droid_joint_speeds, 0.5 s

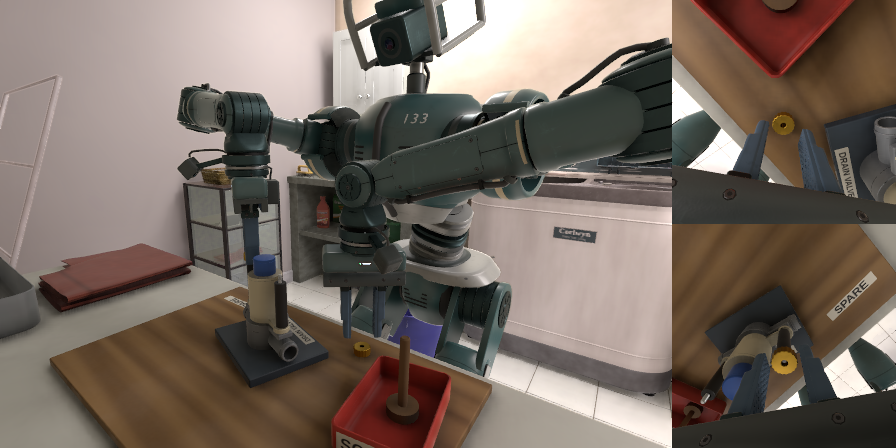R joints 105 23 -99 103 -77 84 -72, 413 -42 951, 1 0 -100, -49 -87 -1, 32. L joints 101 40 -111 126 -91 73 -48, 342 126 858, -1 -1 -100, 73 -68 0, 32. Torso joints 337. Base. Camera 714 437 1125, -70 -68 -23, -70 72 0

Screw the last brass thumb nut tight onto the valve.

[0.00, 0.00, 0.00, 0.00, 0.00, 0.00, -0.05, 0.98, 0.00, 0.00, 0.00, 0.00, 0.00, 0.00, 0.00, 0.71, 0.000, 0.000, 0.000, 0.000]
